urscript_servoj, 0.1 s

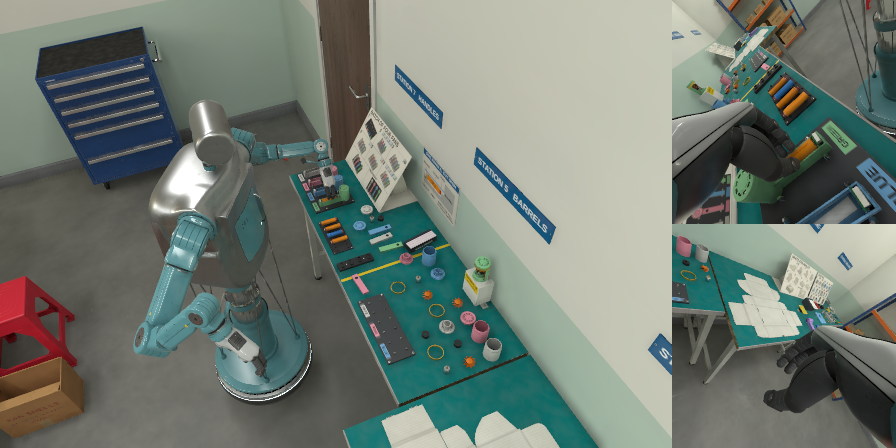R joints -22 50 63 132 59 -101 23, 287 -521 330, 1 0 -100, 91 -42 1, 38, tips 15 20 125, 21 73 125, 4 73 125. L joints -14 42 25 87 81 -82 -84, 297 468 56, 0 0 -100, -50 86 0, 11, tips 16 -33 124, 21 -59 125, 5 -58 125. Torso joints 398. Base. Camera 712 -1126 1536, -17 68 -71, 98 17 -7
servoj([-0.3754, 0.8684, 1.0966, 2.3060, 1.0260, -1.7629, 0.3967]) # right
rq_move(154) # right
set_thumb([0.015, 0.020, 0.125]) # right
set_index([0.021, 0.073, 0.125]) # right
set_middle([0.004, 0.073, 0.125]) # right
servoj([-0.2365, 0.7298, 0.4339, 1.5180, 1.4213, -1.4342, -1.4606]) # left
rq_move(227) # left
set_thumb([0.016, -0.033, 0.124]) # left
set_index([0.021, -0.059, 0.125]) # left
set_middle([0.005, -0.058, 0.125]) # left
set_torso([0.398])
set_base([0.000, 0.000, 0.0000])

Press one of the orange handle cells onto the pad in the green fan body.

servoj([-0.2366, 0.7262, 0.4316, 1.5154, 1.4208, -1.4312, -1.4652]) # left
rq_move(244) # left
set_thumb([0.015, -0.036, 0.124]) # left
set_index([0.021, -0.055, 0.125]) # left
set_middle([0.005, -0.053, 0.125]) # left
